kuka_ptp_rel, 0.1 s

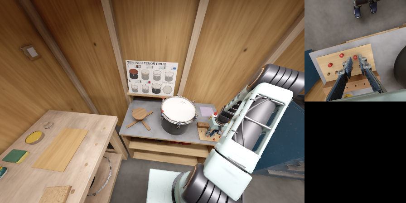R joints 36 53 2 103 -5 24 -29, 428 -267 49, 0 0 -100, 1 100 0, 23. Torso joints 430. Base. Camera 1 144 808, 70 7 -71, 11 -99 0

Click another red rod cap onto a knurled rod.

PTP_REL {A1 -0.06, A2 0.71, A3 -0.06, A4 -0.31, A5 -0.03, A6 -0.41, A7 0.04}
